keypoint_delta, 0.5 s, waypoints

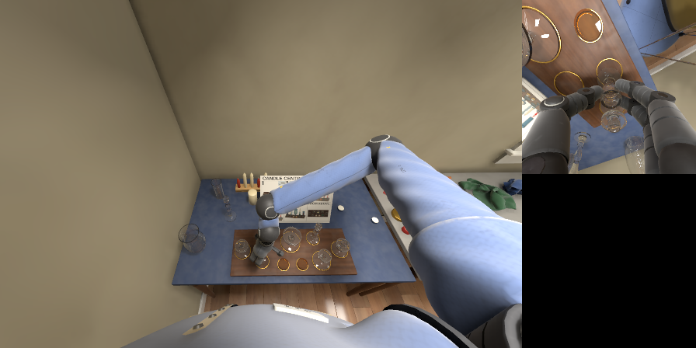R 2 860 282, -9 99 4, -59 -2 -81, 21, tips 0 -22 176, 15 20 178, -15 23 178. Base. Camera 985, 0 74 68, 100 0 0

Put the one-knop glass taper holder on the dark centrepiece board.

R515510491489501488506501512t500523490i500481493m500481493 B500500500
